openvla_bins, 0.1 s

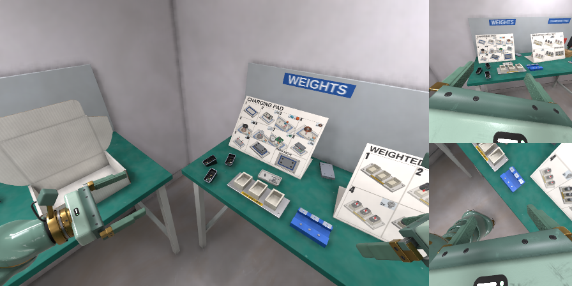R 315 166 322, -7 51 85, 93 -27 24, 110. L -211 126 451, 76 -32 57, 61 64 -47, 110. Base. Head 16 35. Camera 634, 0 -82 -58

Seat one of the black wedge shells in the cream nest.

128 128 128 128 128 128 255 128 128 128 128 128 128 255 139 132 128 128 128
